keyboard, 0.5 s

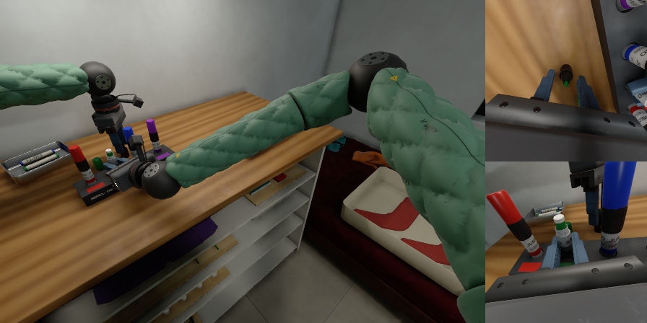R -357 380 500, -84 17 52, 52 0 85, 20. L -389 393 617, 0 100 0, 17 -1 -99, 41. Base. Camera 437, 0 59 80, 100 0 0

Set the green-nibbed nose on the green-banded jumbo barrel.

R> x20 L> d1 f18
